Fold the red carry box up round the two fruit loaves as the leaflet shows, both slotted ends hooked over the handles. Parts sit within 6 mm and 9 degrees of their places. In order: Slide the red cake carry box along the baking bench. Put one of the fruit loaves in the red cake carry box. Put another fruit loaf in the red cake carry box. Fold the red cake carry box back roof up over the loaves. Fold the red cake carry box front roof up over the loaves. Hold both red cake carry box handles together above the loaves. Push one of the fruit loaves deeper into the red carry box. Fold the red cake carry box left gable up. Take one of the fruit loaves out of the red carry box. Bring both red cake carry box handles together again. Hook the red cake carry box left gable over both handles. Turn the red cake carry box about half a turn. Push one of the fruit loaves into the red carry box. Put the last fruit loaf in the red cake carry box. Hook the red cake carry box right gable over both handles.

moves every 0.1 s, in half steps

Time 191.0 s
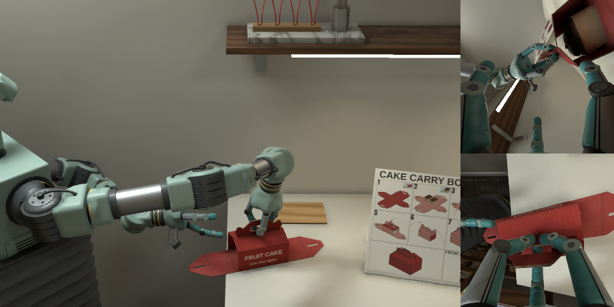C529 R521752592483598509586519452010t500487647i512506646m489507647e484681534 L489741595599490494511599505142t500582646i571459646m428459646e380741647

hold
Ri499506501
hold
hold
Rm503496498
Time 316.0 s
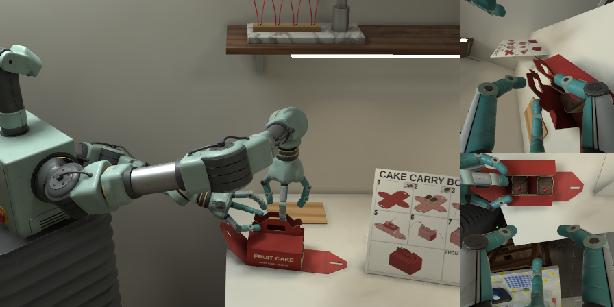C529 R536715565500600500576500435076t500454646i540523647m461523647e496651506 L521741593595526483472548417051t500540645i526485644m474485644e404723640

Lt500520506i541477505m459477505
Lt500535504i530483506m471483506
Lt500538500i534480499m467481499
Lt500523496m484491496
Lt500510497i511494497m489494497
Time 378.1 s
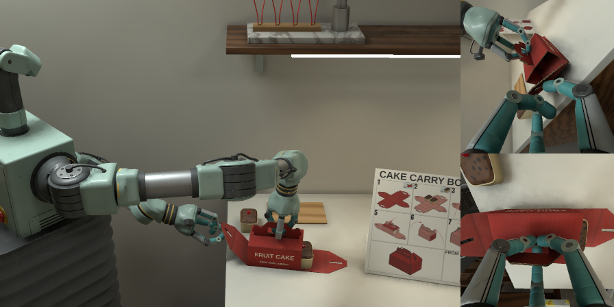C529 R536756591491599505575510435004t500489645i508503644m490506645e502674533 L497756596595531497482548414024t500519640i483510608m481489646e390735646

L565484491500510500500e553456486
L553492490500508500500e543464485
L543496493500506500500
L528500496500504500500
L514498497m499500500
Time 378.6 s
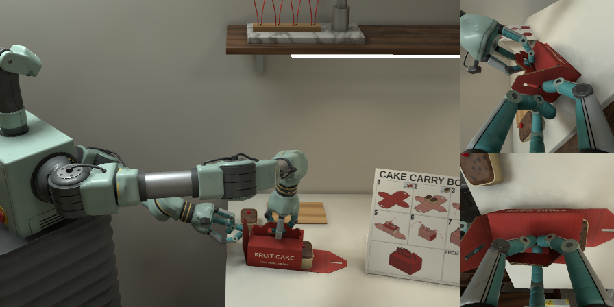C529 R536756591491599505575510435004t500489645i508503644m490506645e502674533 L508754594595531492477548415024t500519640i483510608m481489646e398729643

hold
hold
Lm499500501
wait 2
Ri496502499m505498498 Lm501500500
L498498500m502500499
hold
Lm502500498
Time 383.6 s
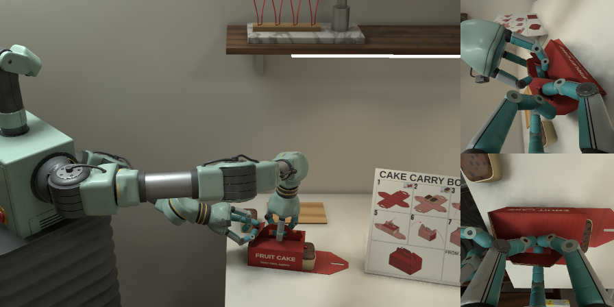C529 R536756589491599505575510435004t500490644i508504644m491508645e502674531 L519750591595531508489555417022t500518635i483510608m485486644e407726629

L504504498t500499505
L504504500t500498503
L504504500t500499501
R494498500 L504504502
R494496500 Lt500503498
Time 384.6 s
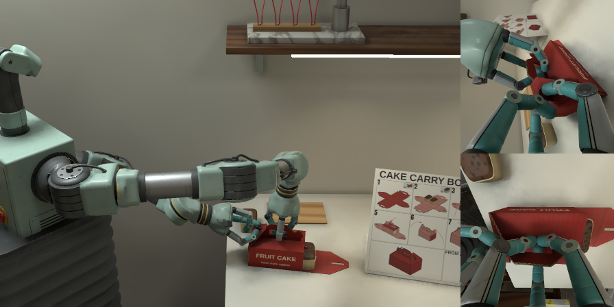C529 R536756589491599505575511435004t500490645i508503644m491507645e502674531 L520750591595531507488554417022t500518634i483510608m485487644e407726628

L478490502t500500506
Ri497500499 L465486505t500497504
Rt500501500i499501500m503497499 L455484509t500499502e482508531
L443490510t500501501e473514538
R496496500 L435496513t500503501e465518541
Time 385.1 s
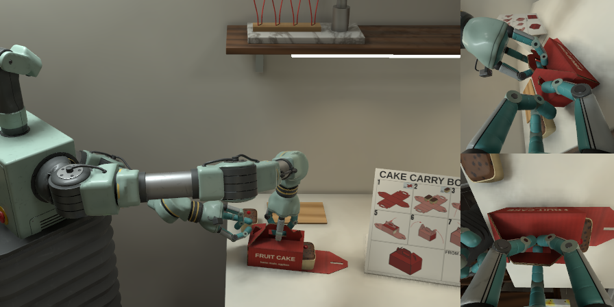C529 R535756589491599505575511435004t500490645i508503645m490507646e502674531 L513748593595531508489555417022t500517640i483510608m484487644e404728633

Ri497501500m505497498 L435500511500502500500
Ri497501499 L443500510
L457500507
Ri498501499m503497498
hold
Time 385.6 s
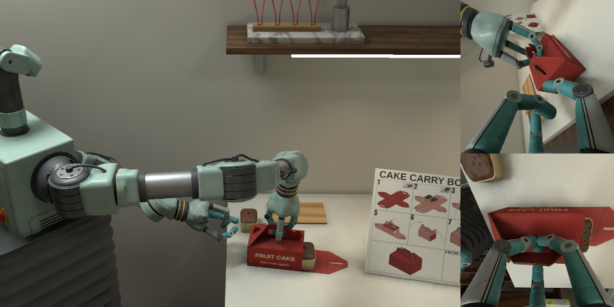C529 R535756590491599505575511435004t500490645i508503645m490507646e502674531 L504749594595531507488555417023t500519640i483510608m484487644e397732639

hold
Rm504497498
hold
Ri499501500m503498499 L494496500t500500499
Rt500501500m501499500 L488496499
Rt500499500i501500500m499500500 L478498498498500500500t500499499
R496492500t500498500i502501500m498501500 L466498497494500502500t500499498
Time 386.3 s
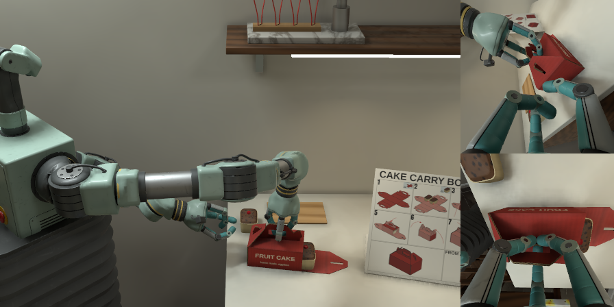C529 R535756590491599505575511435006t500489646i509503645m489507647e502674531 L502749594595532507488554417023t500518639i483510608m484487644e396733639

R496488500t500496500i503502500m497502500 L456498497492498501500
R496482500498500496500t500495500i504503500m496502500 L450498496490498503500t500499499e475518512
R494478502496498494500t500494501i506504501m496502500 L448498496490498503500t500499499e475516512
R492470503495498490500i506504501m496501500 L454498497
R492464505493498487500t500497501i504504501 L464498497494498502500
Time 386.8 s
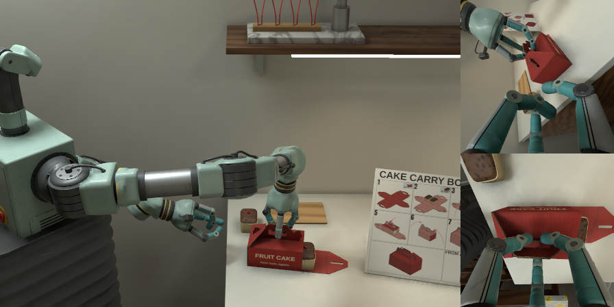C529 R535752590494600504576507435019t500482646i515508646m484509647e502672531 L493749594594534506488548413022t500517637i483510608m484487644e391737642

R492464505493498485500 L476498498
R492470503493500487500
R494480502t500499500
Ri501500500
L498496500
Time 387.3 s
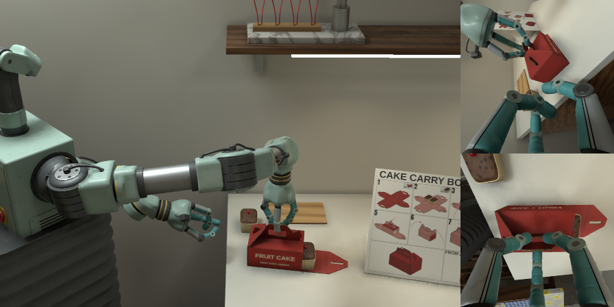C529 R535748590501600500576499435022t500481647i517509646m483510647e501667531 L491749593594534506488547413021t500517637i483510608m484487644e389739642

hold
hold
Rt500505500i496498500m504498500
hold
Rt500505500m504497500
Rt500505500i496498500m505497500
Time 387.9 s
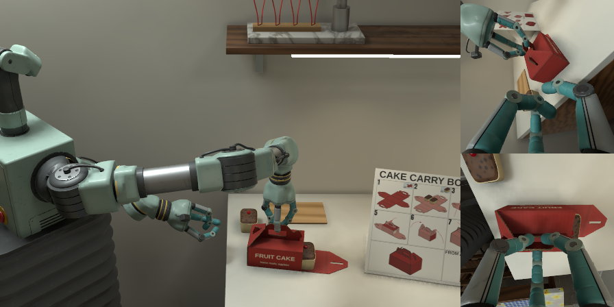C529 R535748590501600500576499435015t500485647i514508646m486508647e501667531 L491749593594534506488547413021t500517637i483510608m484487644e389739642

Rt500505500i496498500m501500500
Rt500505500i496498500
Rt500505500i496498500m498501499
Rt500505500i496498500
R496496498t500505500i496498500m499500500
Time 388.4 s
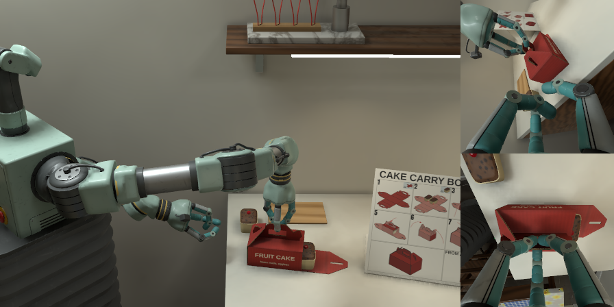C529 R535748591501600500576499435005t500493647i508505647m487508646e501667531 L491749593594534506488547413021t500517637i483510608m484487644e389739642

Ri496497500
Rt500503498i497498498m502499499
Rt500506496i493495495m507496496
Rt500507496i492495495m508495496
Rt500508496i492494495m508495496
Rt500509496i490493494m509495496
Rt500510495i489492493m510494495
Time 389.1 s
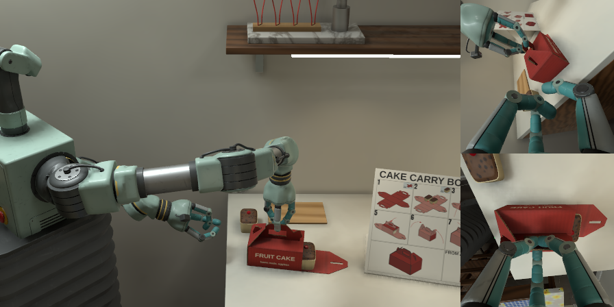C529 R535748590501600500576499435002t500495646i506505646m488507646e501667531 L491749593594534506488547413021t500517637i483510608m484487644e389739642

hold
Ri488492492m510493494
Rt500510494m511493494
R496496498
Rt500511494i487491492
Ri487491491
Rm512493493
hold
Ri486491491m512492493
Rt500512493i486491490
Rm513492492
Ri485490490
Rm514492492
R496494500500504500500t500513492i485490489
R496492500500510500500
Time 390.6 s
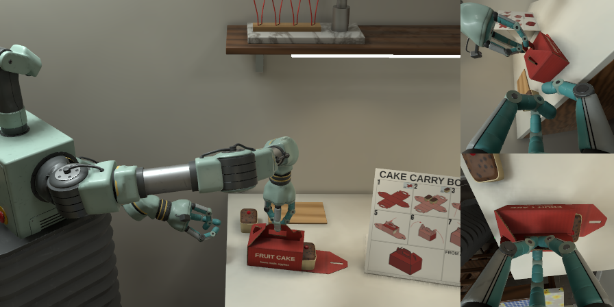C529 R535748590501600500576500435000t500495646i506505646m489507646e501667531 L491749593594534506488547413021t500517637i483510608m484487644e389739642

R496490502500528500500m514491491
R496492502500548500500
R496494500500560500500
R498496500500566500500
R498496500500568498500t500513493
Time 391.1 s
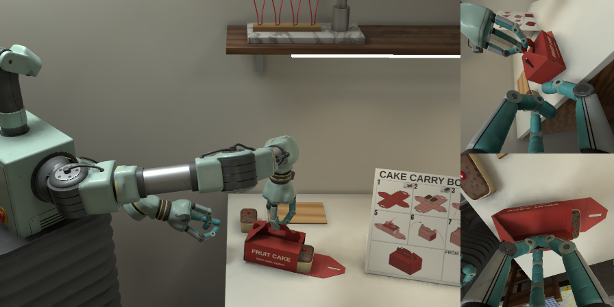C529 R535747590500600500553500415000t500496646i506504646m490507645e501667531 L491749593594534506488547413021t500517637i483510608m484487644e389739642

R498496500500570498500
R496496500500570500500
R496496498500570500500
R496496498500568500500
R496496498500568500500
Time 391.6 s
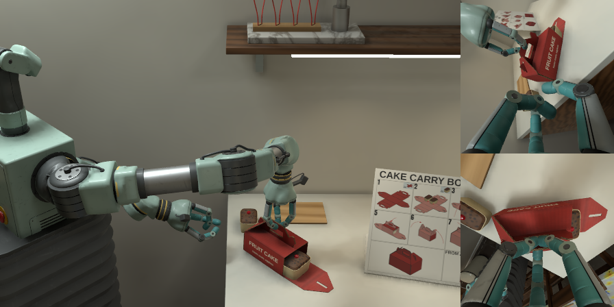C529 R535747590500600500506500400000t500496646i506504646m490507645e501668531 L491749593594534506488547413021t500517637i483510608m484487644e389739642

R496496500500568500500
R496496500500570500500
R496496500500570498500
R496496500500570498500
R494496500500568498500e500502506
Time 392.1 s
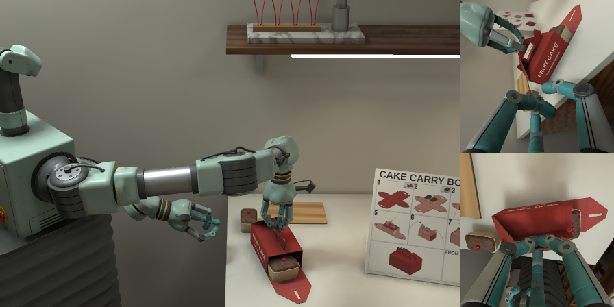C529 R535747590500600500463500407000t500496646i506504646m490507645e501669530 L491749593594534506488547413021t500517637i483510608m484487644e389739642

R494496500502568500500
R494496500502568500500
R496496498500568500500
R496496500500558500500
R496494500500546500500
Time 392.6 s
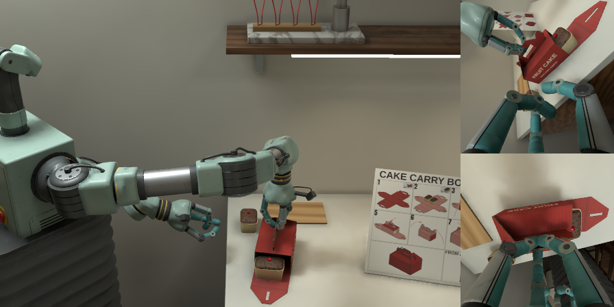C529 R535747590501600500421500438000t500496646i506504646m490507645e502669530 L491749593594534506488547413021t500517637i483510608m484487644e389739642

R494494500500528500500
hold
R496496500
hold
hold
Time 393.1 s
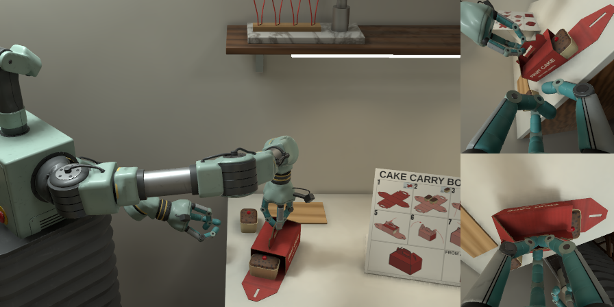C529 R535747590501600500414500449000t500496646i506504646m490507645e502669529 L491749593594534506488547413021t500517637i483510608m484487644e389739642

hold
R496496500500510500500
R494496500500522500500
R494496500500540500500
R494496500500552500500
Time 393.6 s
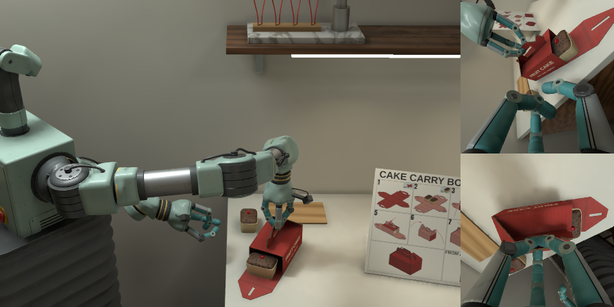C529 R534747590500600500409500457000t500496646i506504646m490507645e502670529 L491749593594534506488547413021t500517637i483510608m484487644e389739642

R494496500500562500500
R494496500500564500500
R494496500500566500500
R494496500500566500500
R494496500500566500500
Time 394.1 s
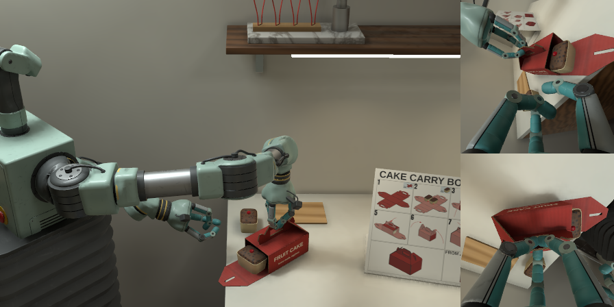C529 R534747590500600500400500501000t500496646i506504646m490507645e502671529 L491749593594534506488547413021t500517637i483510608m484487644e389739642

R494496500500566500500
R494496500500566498500
R494496502500564498500
R494496502502564500500e500500506
R494496500502562500500
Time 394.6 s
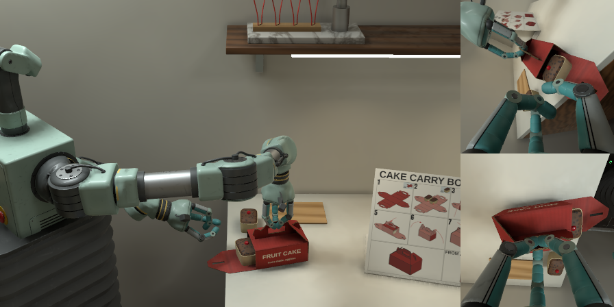C529 R533747590501600500413500550000t500496646i506504646m490507645e502671529 L491749593594534506488547413021t500517637i483510608m484487644e389739642

R494498500500544500500
R496500500500522500500
R496502500500502500500
R496502500500494500500
hold
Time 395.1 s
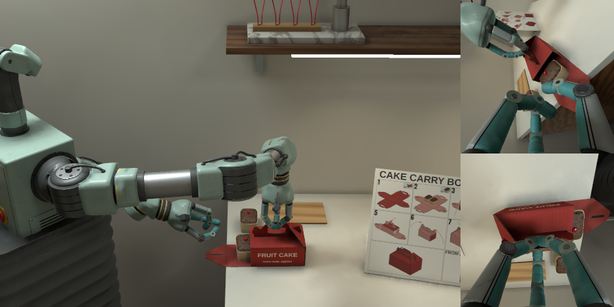C529 R533748590501600500420500560000t500495646i506504646m489507645e502671529 L491749593594534506488547413021t500517637i483510608m484487644e389738642

hold
hold
hold
R494498504500498500500 L494496504 B500500499
R491498513 L491496509500498500500 B501499496
R484498527500496500500 L484498521500496500500 B502497491
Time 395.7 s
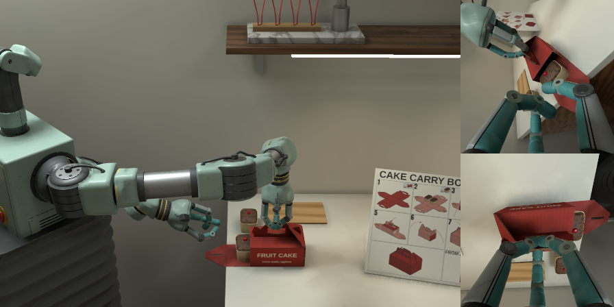C529 R533748590500600500419500559000t500495646i506504646m489507645e502671529 L491749593594534505488547413021t500517637i483510608m484487644e389739642

R479498541500494500500 L480498531500494500500 B502495486
R474498548500492500500 L475498538500492500500e478506522 B502495483
R470496554500490500500 L471496540500490500500e476506524 B503494482
R468496558500490498500 L467498544500490500500e474506526 B503494482
R470496556500492500500 L469498542500490500500 B503495483
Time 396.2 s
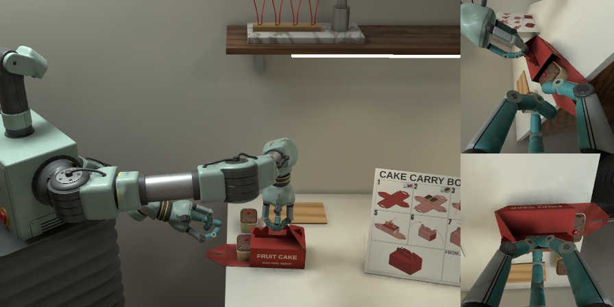C529 R534748589500600500419500559000t500496646i506504646m489507645e503672527 L492749592594534505487547413021t500517637i483510608m484487644e393740643

R474496548500492500500 L473498536 B502496486
R479496537 L480496525500494500500 B502497491
R486496521 L487496515 B501499496
hold
L496496504
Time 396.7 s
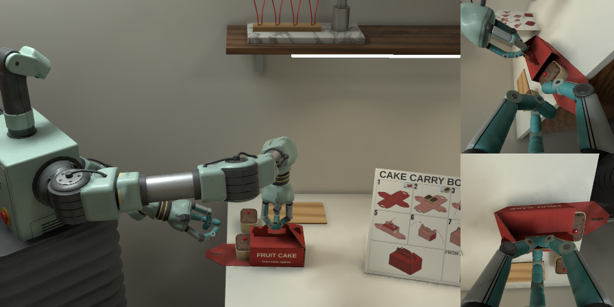C529 R533748590500600500419500559000t500496646i506504646m489507645e503672529 L491749593594535506488547413021t500517637i483510608m484487644e393742644

hold
hold
hold
L502508502500498500500
R496496500500502500500 L506522506500496500500
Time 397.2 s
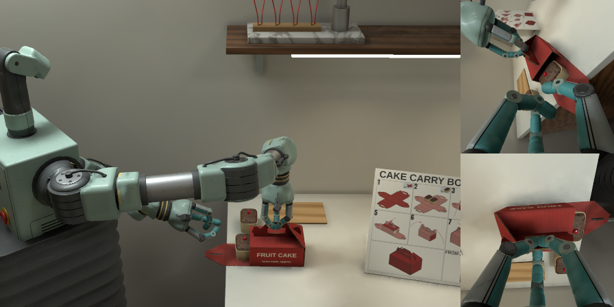C529 R533748590500600500419500559000t500496646i506504646m489507645e503672529 L491750594594535506488547413021t500517637i483510608m484487644e393742644

R496496502500504500500 L513540509502494500500
R496496502500506500500 L519554511502492498500e488526469
R496498502500506500500 L523560512502490498500
R496498502500508500500 L523562510
L522558506
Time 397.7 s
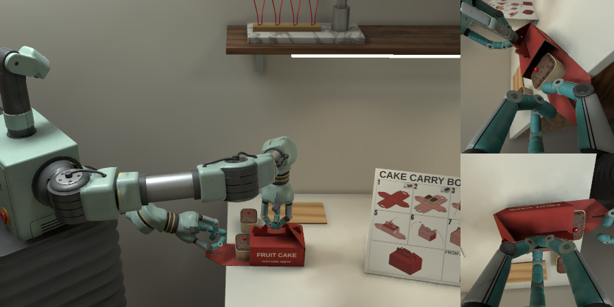C529 R533748591500600500422500562000t500495646i506504646m489507645e503672529 L496762596593534512493548413021t500517637i483510608m484487644e391746639

R496498502500508498500 L520554502500498500500
L518544501e500512474
R496498502500504500500 L514532501e498512474
L506518498e497510482
R496498500500502500500m513491492
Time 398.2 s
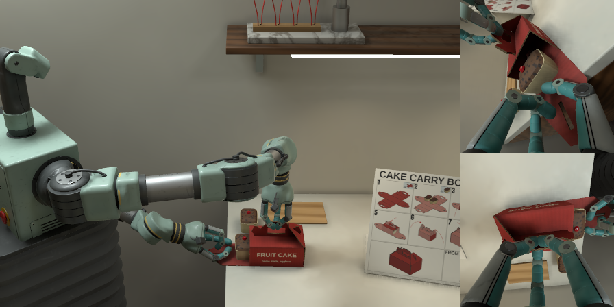C529 R533748591500600500423500564000t500495646i506504646m490507645e503672529 L499769596593534513494548413021t500517637i483510608m484487644e390749634

L498502500
hold
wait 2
L502498498500498500500
L506498494500494500500
L515498491
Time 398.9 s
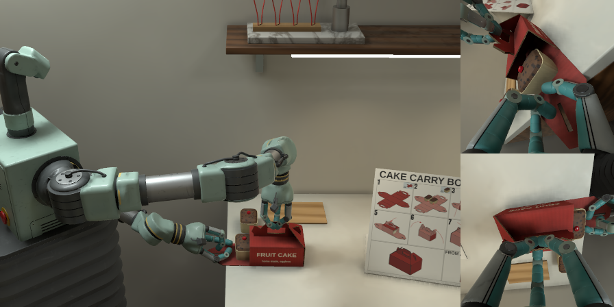C529 R533748591500600500424500565000t500495646i506504646m490507645e503672529 L500770596593534514495548413021t500517637i483510608m484487644e391749632

L523496490500494500500
L527496492
L531496492
L531496492
L531498494500502500500
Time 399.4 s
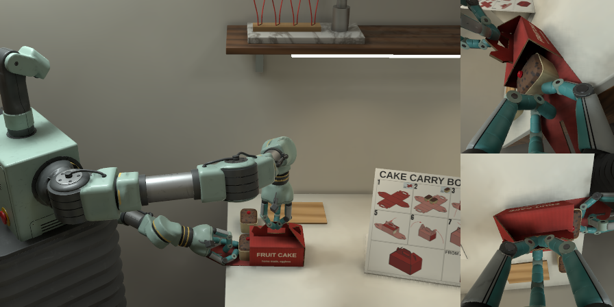C529 R533748591500600500424500565000t500495646i506504646m490507645e503672529 L506770594592534516497548413022t500517637i483510608m484487644e395748627

L531496494e533478492
L531496494e533478492
L531496492e531478490
L529498492500502500500
L527496494
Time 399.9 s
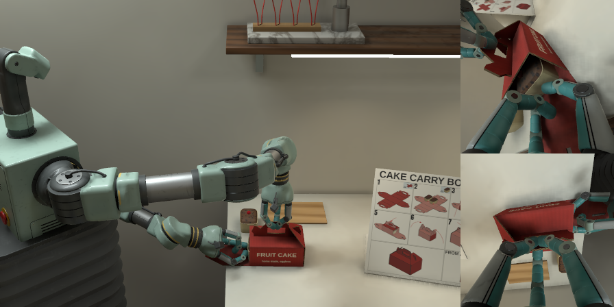C529 R533748591500600500424500565000t500495646i506504646m490507645e503672529 L512770593593534515496549413022t500517637i483510608m484487644e401745625

L522496498
L520496498
L514498501
L496496500
L474494502
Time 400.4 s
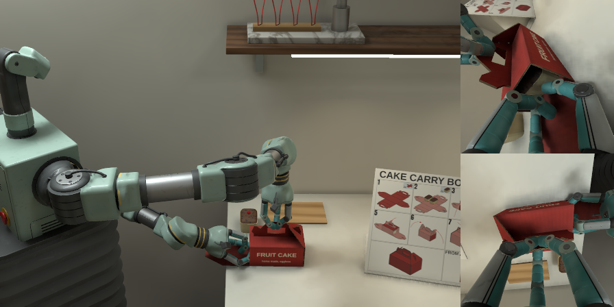C529 R533748591500600500424500565000t500496646i506504646m490507645e503672529 L517770592593535515496549413022t500517637i483510608m484487644e404743623

L452490502500500498500
L437486505e460522529
L425480506498500496500e451526534
L421476508498500494500e447526534
L429478507
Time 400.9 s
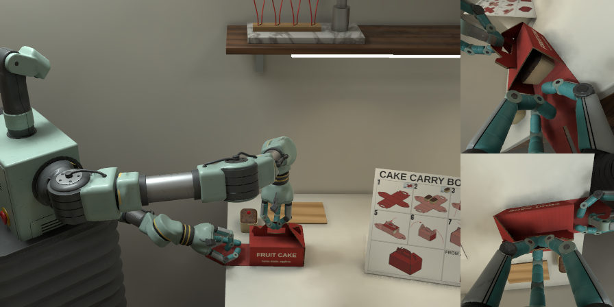C529 R533748591500600500424500565000t500495646i506504646m490507645e503672529 L505768593593533514496548412022t500517637i483510608m484487644e395748629

L443480506500500494500
L464486503
hold
hold
hold
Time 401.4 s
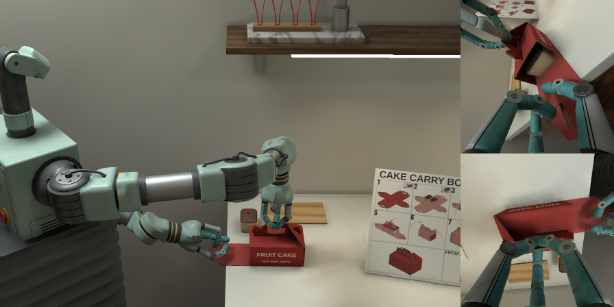C529 R533748591500600500424500565000t500496646i506504646m490507645e503672529 L497765594594531514497549413022t500517637i483510608m484487644e389751631

hold
L500494500510502497500t500528509i532481532m468486502
L502488500521506492500t500544510i571459538m461481502
L506480500537512487500t500546507i573458532m459479501e516480523
L508476501550518482500t500540501i560465510m469483499e522472532
L510472501556520478500t500526499i534480499m479488499e525468538
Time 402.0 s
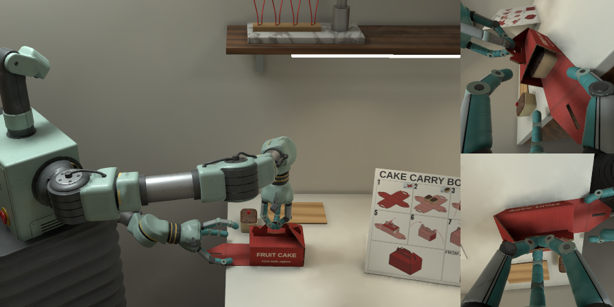C529 R533748591500600500424500565000t500496646i506504646m490507645e503672529 L499763594596522514496563422116t500567647i554469649m441465647e391749634

L512472501560522478500
L512476499562522479500t500509499
L514478503564520479500t500508498
L514478505564520477500t500508497e527458534
L514476505564520477500e529452534
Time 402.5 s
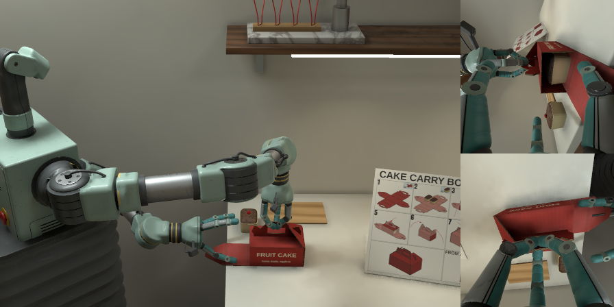C529 R533748591500600500424500565000t500496646i506504646m489507645e503672529 L502756593600503504499589455142t500580648i571459647m429459646e395742641

L514474505564522477500t500507497e531448534
L512474503562520479500e532448532
L510476503554518480500
L508478501541514485500t500499500
L504484500525510490500t500496502
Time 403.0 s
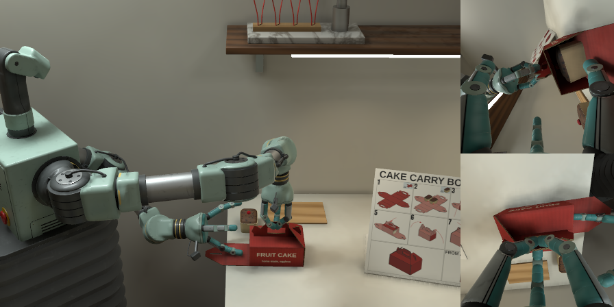C529 R533748591500600500424500565000t500495646i506504646m490507645e503672529 L505752593599489489510599493142t500586645i571459647m429459646e401733647

hold
L498494500504502498500t500497501
hold
hold
hold
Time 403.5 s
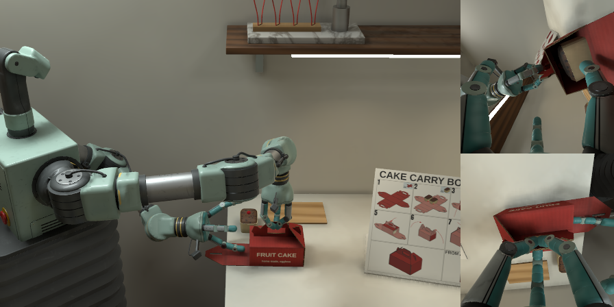C529 R533748591500600500424500565000t500495646i506504646m490507645e503672529 L505751593598488486512599498142t500582646i571459647m429459646e402731648

hold
hold
hold
hold
hold
